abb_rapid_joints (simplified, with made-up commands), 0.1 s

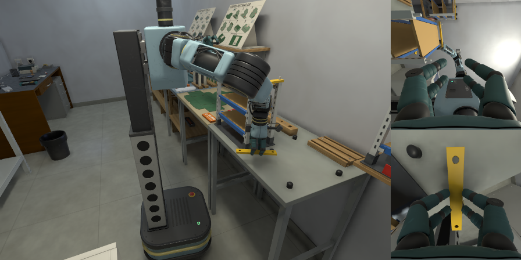R joints 80 64 -116 114 -111 60 -14, 377 -269 843, 1 0 -100, -33 -94 0, 18, tips 18 -17 130, 19 18 130, -19 18 130, -19 -16 130. L joints -35 53 47 123 -28 77 -71, 330 254 1220, 16 -99 -1, -3 -2 100, 31, tips 19 23 131, 19 -23 131, -19 -23 131, -19 23 130. Torso joints 772. Base. Camera -7 -956 1350, 15 87 -47, 98 -19 -3
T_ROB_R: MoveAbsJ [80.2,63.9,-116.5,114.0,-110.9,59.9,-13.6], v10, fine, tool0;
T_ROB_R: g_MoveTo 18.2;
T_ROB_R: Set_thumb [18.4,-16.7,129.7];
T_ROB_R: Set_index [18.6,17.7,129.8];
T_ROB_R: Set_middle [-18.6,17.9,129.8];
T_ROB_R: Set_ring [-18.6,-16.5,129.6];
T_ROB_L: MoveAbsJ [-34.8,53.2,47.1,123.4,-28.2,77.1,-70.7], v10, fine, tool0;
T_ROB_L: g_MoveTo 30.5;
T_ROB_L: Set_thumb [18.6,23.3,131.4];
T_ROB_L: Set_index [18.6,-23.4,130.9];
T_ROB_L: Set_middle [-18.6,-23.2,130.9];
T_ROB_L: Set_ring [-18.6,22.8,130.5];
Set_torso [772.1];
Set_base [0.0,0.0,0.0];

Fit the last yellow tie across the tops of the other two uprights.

T_ROB_R: MoveAbsJ [87.0,68.0,-114.3,119.7,-105.6,67.0,-15.4], v300, fine, tool0;
T_ROB_R: g_MoveTo 3.2;
T_ROB_R: Set_thumb [18.4,-2.9,124.9];
T_ROB_R: Set_index [18.6,-4.2,120.8];
T_ROB_R: Set_middle [-18.6,-3.1,120.7];
T_ROB_R: Set_ring [-18.6,4.2,120.6];
T_ROB_L: g_MoveTo 30.3;
T_ROB_L: Set_index [18.6,-24.1,130.8];
T_ROB_L: Set_middle [-18.6,-23.3,130.8];
T_ROB_L: Set_ring [-18.6,23.4,130.3];
Set_base [0.0,0.1,0.0];
